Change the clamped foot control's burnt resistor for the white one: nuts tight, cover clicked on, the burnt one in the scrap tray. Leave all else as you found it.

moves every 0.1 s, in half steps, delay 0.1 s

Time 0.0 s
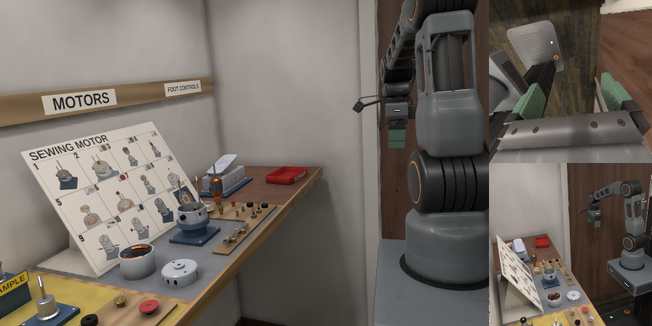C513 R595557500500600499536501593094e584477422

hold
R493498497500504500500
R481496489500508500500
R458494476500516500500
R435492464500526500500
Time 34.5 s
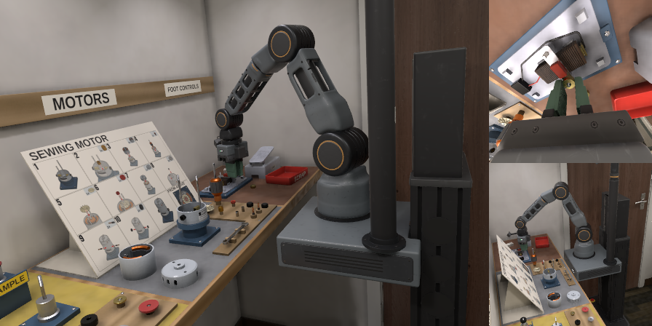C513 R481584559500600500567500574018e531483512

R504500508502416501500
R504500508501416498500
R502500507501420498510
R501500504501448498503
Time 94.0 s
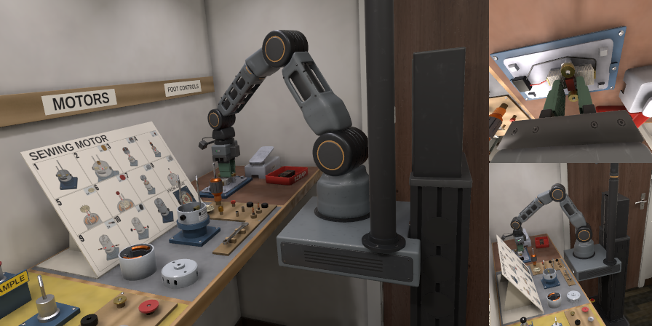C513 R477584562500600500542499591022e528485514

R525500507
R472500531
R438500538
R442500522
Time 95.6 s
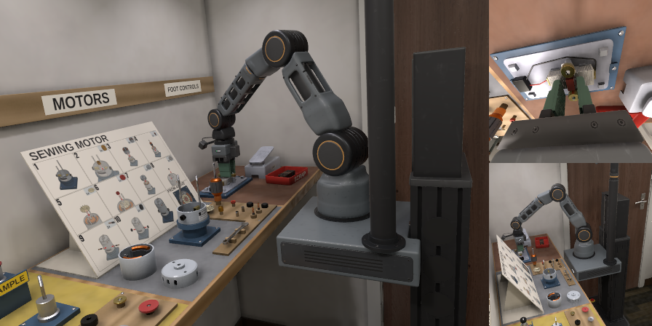C513 R477584562500600501542499591023e528485514

R526500505
R474500531
R438500538
R443500523
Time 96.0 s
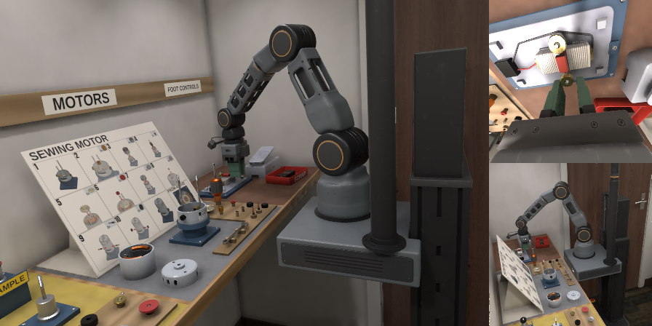C513 R482584561500600500542500591023e531484513

R472500495
R517500474
R545500467
R540500469
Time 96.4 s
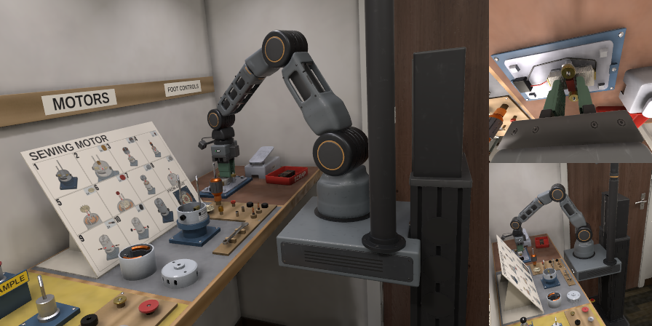C513 R476584562500600501542499591023e528485514

hold
R503500486
hold
R499500489498496499500
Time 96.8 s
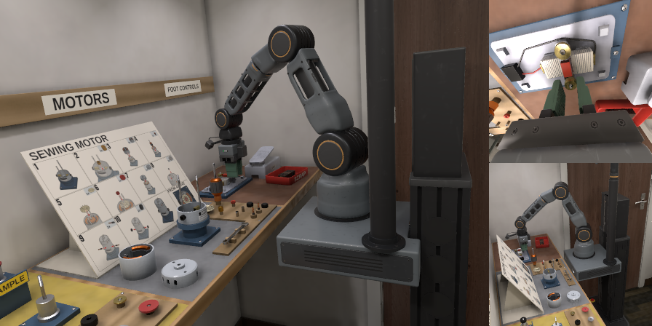C513 R481584560500600501543499590023e531483512

R503502497498474499500
R507502505498450499500
R506502508498438499500
R504502508498440499478
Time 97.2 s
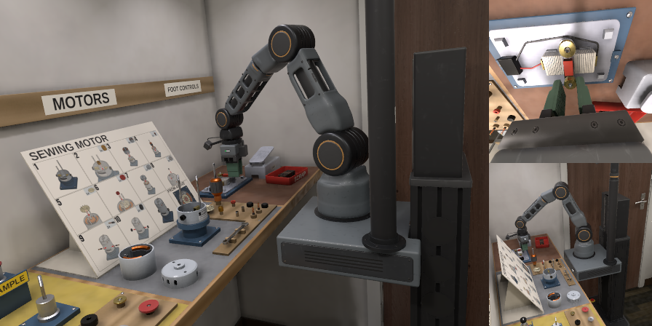C513 R482584560500600501526499596022e531483512

R501500504498460499500
R501500503
hold
hold
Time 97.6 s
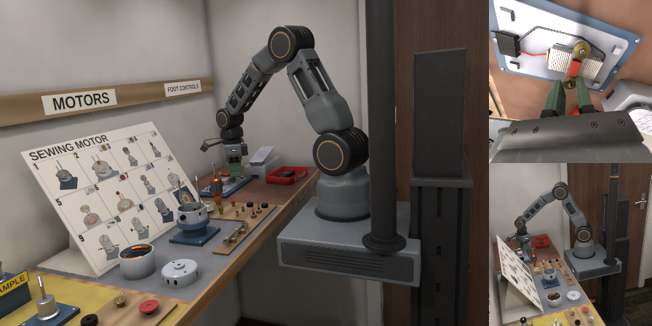C513 R482584561500600500497500600021e531484513

hold
hold
hold
R499500496500534500500
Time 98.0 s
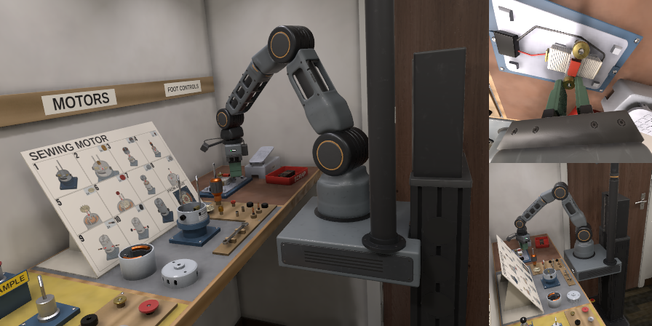C513 R482584561500600500497500600018e531484513

R498500493500568500500
R497500490500584500500
R496500492499586502500
R496500492499586502500
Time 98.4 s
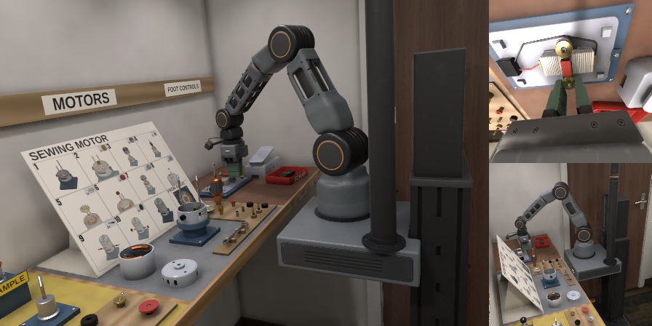C513 R482584560500600500542500591018e531483512

R496500494500580500500
R498500495500552500500
R499500497500522500500
hold
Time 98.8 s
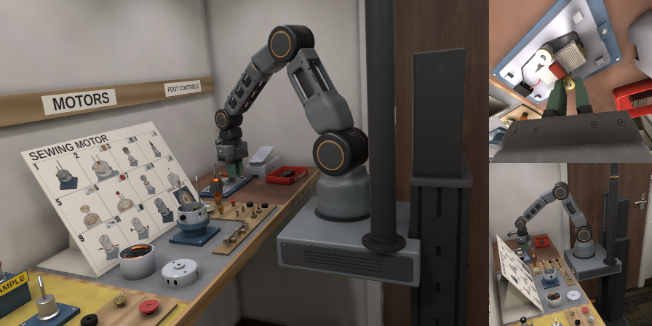C513 R481584559500600500577500564018e531483512

hold
R500500500500502500510
R500500500500502500507
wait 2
R500496500
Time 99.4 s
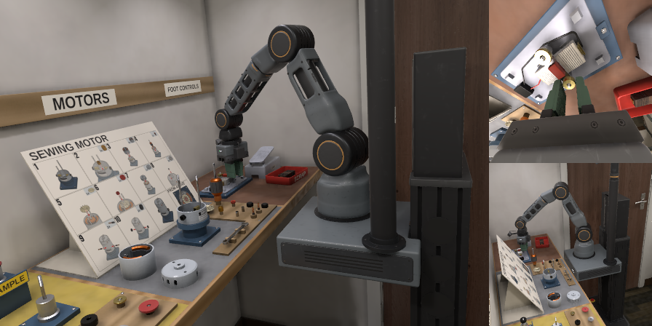C513 R481584559500600500578500563025e531483512

R500482500
R502464501500500500540
R506442508500502500540
R511428517500506500540
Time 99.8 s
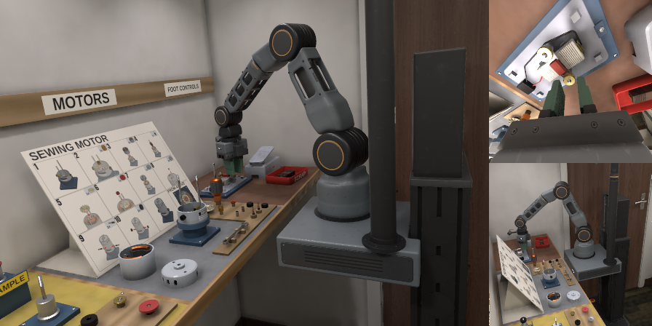C513 R481581559500600500578500562024e532482510

R514444520500526500540
R516468520500550500540
R517484525498562499540
R521490531500564500540
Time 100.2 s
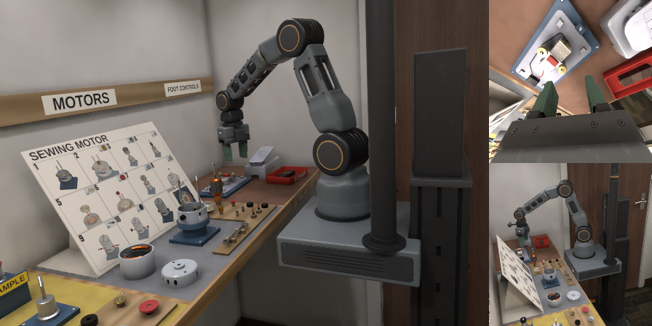C513 R484569563500600500588500547052e537480508

R523494531500564500533
R524496534500564500500
R524496536500564500500
R525498536500564500500
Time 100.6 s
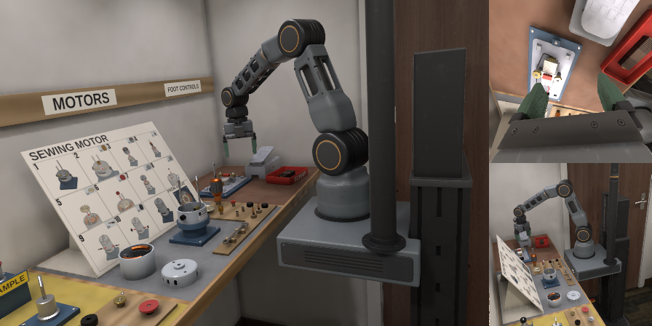C513 R488568569500600500600500502088e538481510

R530500540500558500500
R534504548500548500500
R537508553500528500500
R535510550
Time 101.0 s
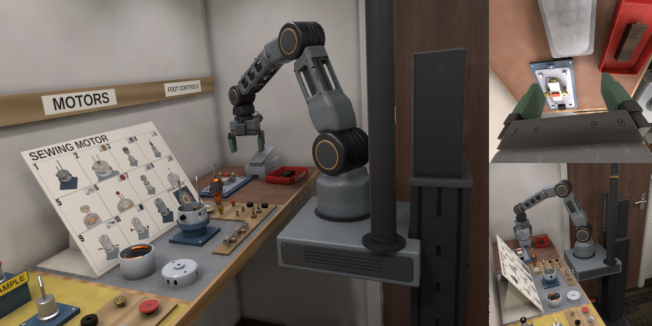C513 R494568578500600500592500461094e538482514

R526508534
R513506517
R502502505
hold
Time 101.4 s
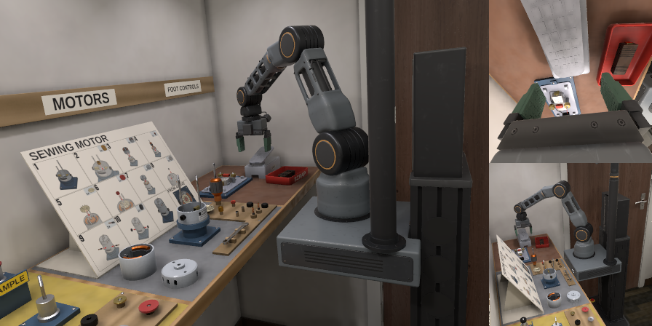C513 R500569586500600499590500457094e539484519

hold
hold
R505508510
R511518523
R520534541
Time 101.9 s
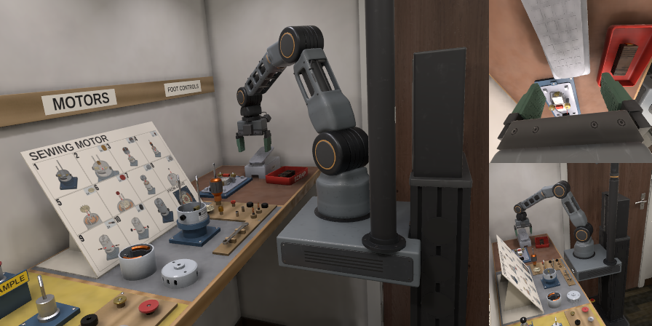C513 R500570587500600500590500457094e538484519

R525546551500498500500
R523552548
R517550536
R509546522502500501500
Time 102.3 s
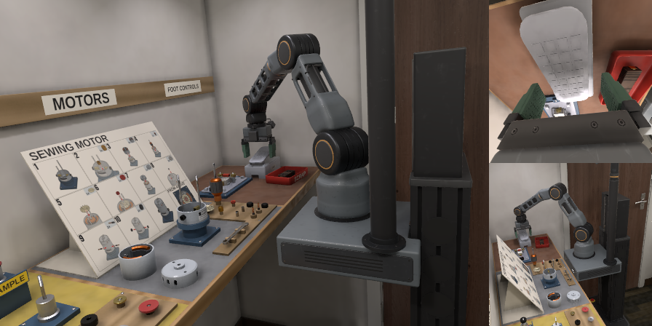C513 R505579596500600499591500458094e537489528

R506542513
R502528505
R501514503
hold
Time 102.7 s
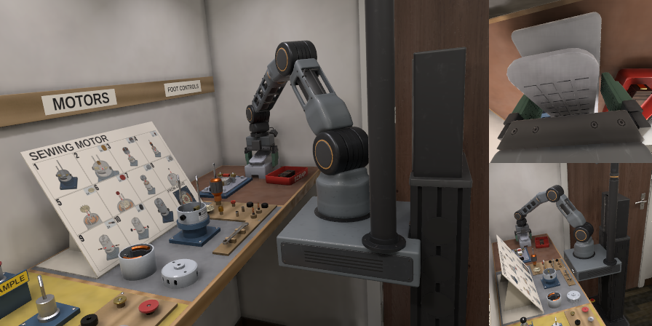C513 R506587599500600500591500458094e536492533

hold
R500498500500500500460
R499498497500500500460
R500500500500500500460
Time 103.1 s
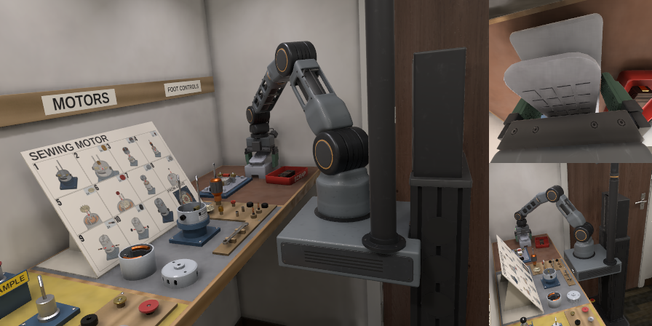C513 R506588599500600500591500458094e536493533

hold
R500500500
R500500500500500500460
R500500500500500500490
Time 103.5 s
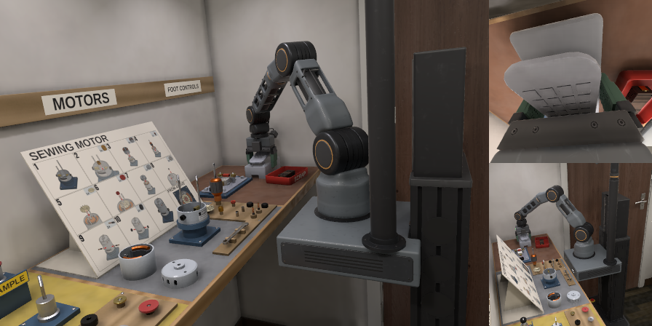C513 R506588599500600500591500458084e536493533

R500500500500500500490
R500500500500500500490
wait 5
R498484499
R497466497
R486438485
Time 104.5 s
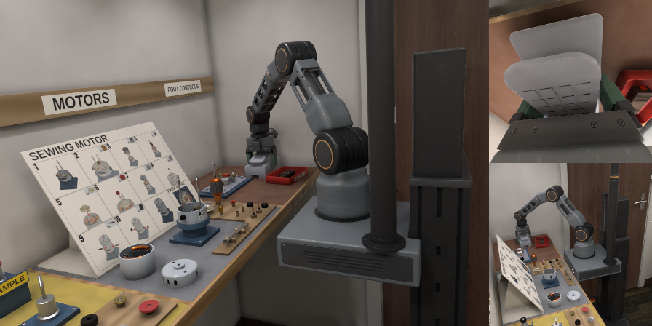C513 R506587599500600500591500458084e536492533

R475422468
R456426449
R442444435500502500500
R433470426
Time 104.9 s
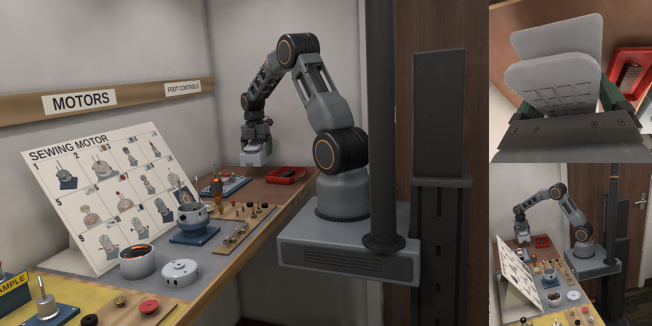C513 R501573593500600500591500458084e537487524

R430488421
R429498418
R429498418
R431498419
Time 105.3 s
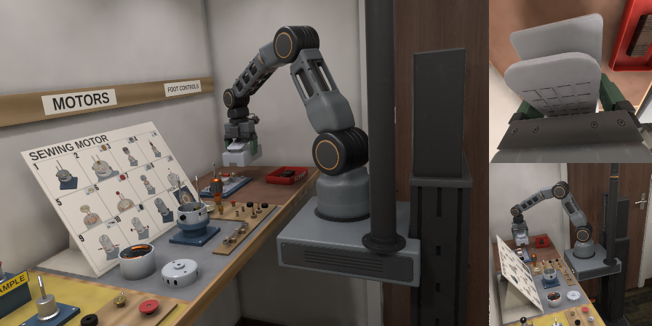C513 R487569577500600501590500457084e535484515

R433500424
R448508442
R464520462
R483536481
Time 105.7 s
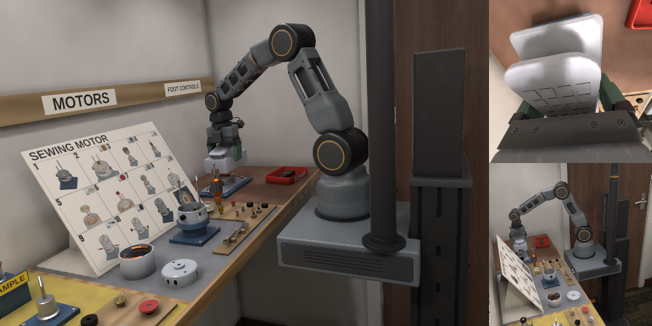C513 R473570561500600501590500457084e531483510

R494542494
R500532500
R500516500
R500504500
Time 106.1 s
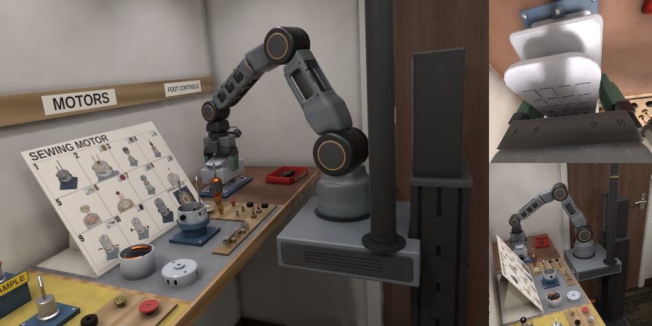C513 R471578559500600500590500457084e528484512

hold
hold
hold
R500500500
R500506500
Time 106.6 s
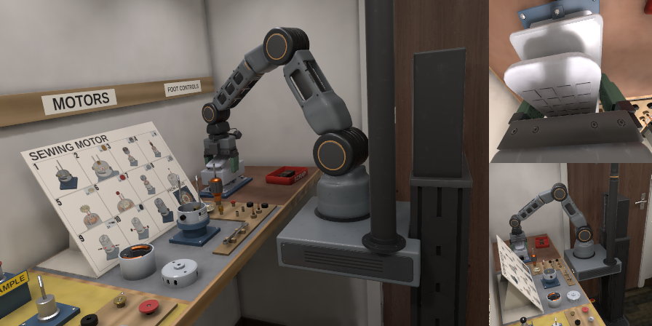C513 R471578559500600500590500457084e528485512

R500510500
R500510500
R502508501
R502510501
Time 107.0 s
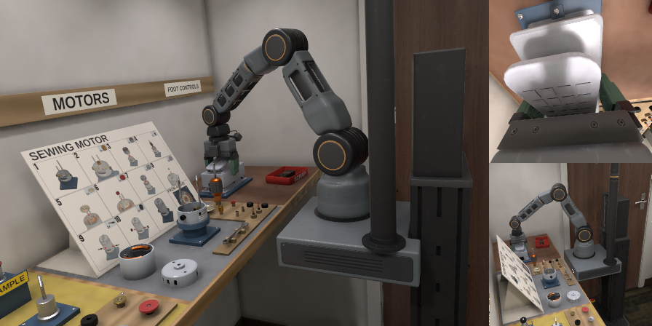C513 R471581559500600500590500457084e527485512

R500512500
R500510500
R500510500
R500510500
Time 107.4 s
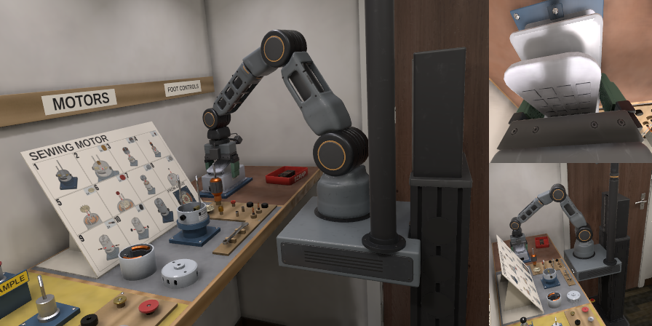C513 R471583559500600500590500457084e526486513

R500510500
R500498500
hold
hold
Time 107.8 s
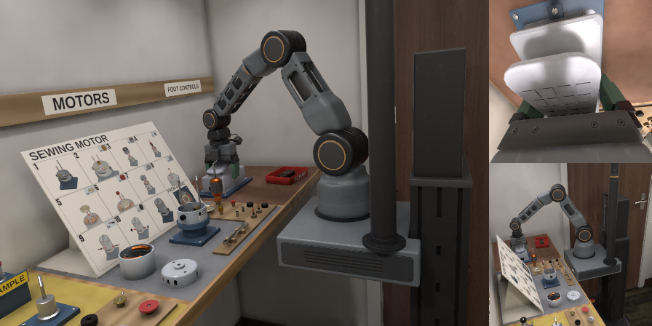C513 R471583559500600500590500457084e526486513

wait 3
R500506500
R500512500
R500516500
R500520500
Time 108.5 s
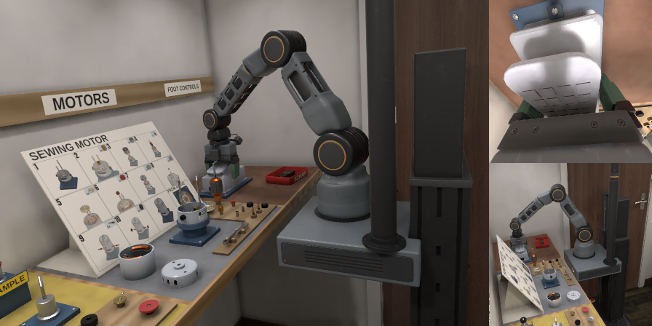C513 R471584559500600500590500457084e526486514

R500522500
hold
R500520500
hold
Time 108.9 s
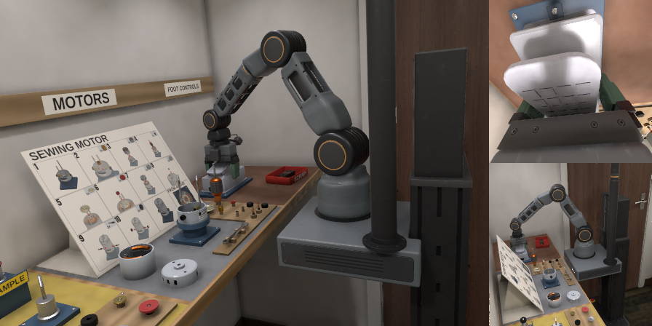C513 R471584559500600500590500457084e525486514

R500518500
R500512500
R500504500
R500500500
R500498500
R500496500
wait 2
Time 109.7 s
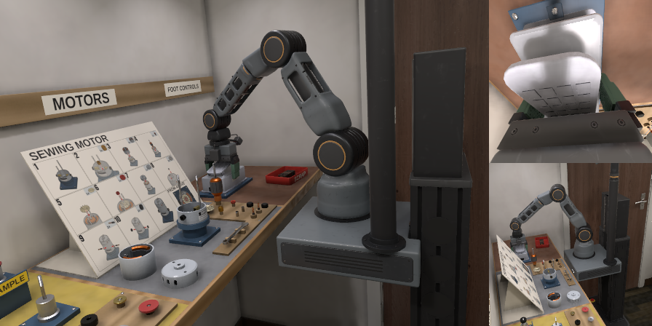C513 R471584559500600500590500457084e526486513

R500498500500500500511
hold
hold
hold
R501494498
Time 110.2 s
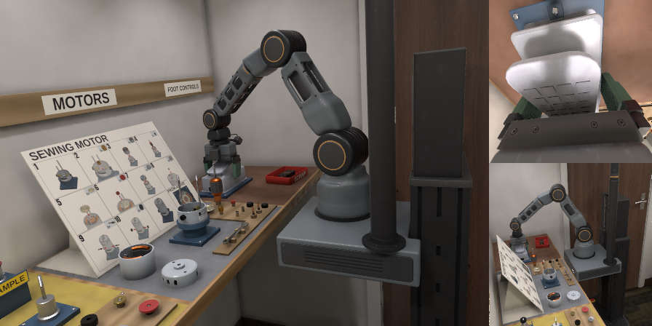C513 R471583559500600500590500457094e526486513

R499480497
R499458491
R498432482
R497416467
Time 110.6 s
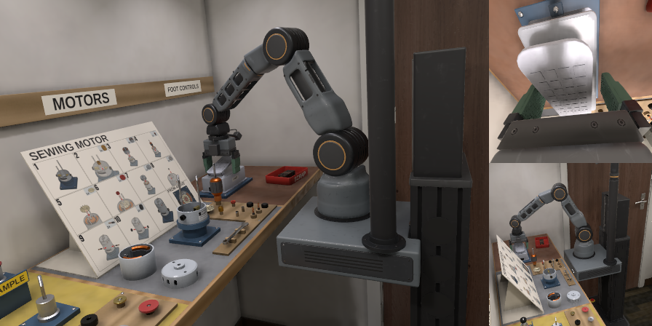C513 R471577558500600500590500457094e528485512

R497412453
R499424449
R501442456
R500462470
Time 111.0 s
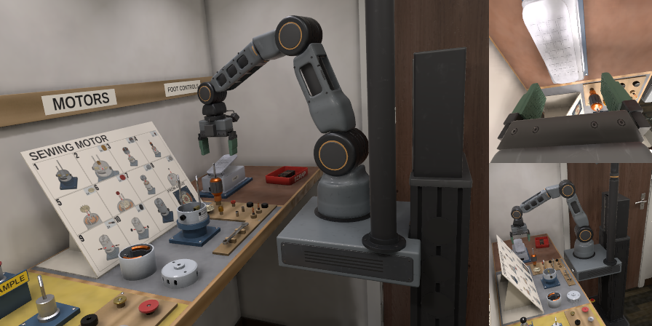C513 R471560548500600501590500457094e535480503

R499480485
R499492496
hold
hold
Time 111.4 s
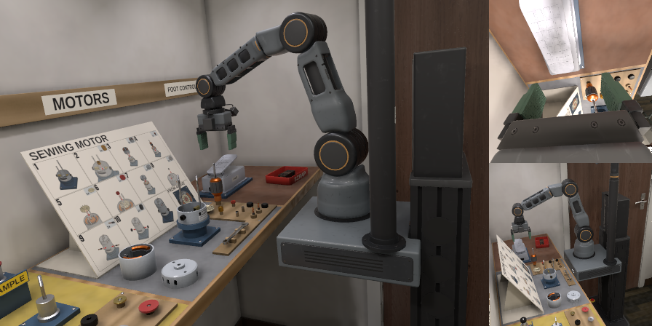C513 R470556546500600501590500457094e538479500

hold
hold
hold
hold
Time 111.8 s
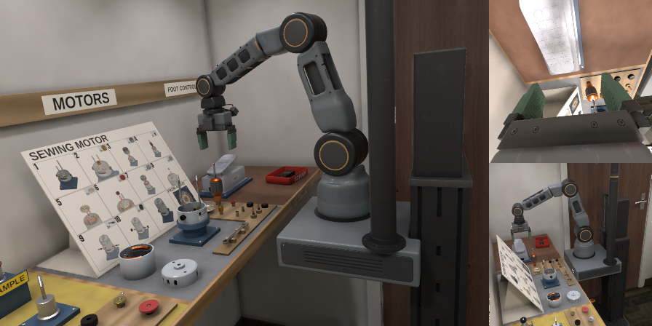C513 R471556546500600500590500457094e538479500

hold
hold
hold
hold
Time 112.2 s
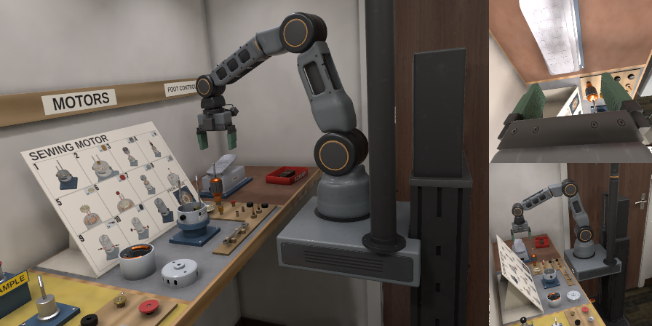C513 R471556546500600500590500457094e538479500

done
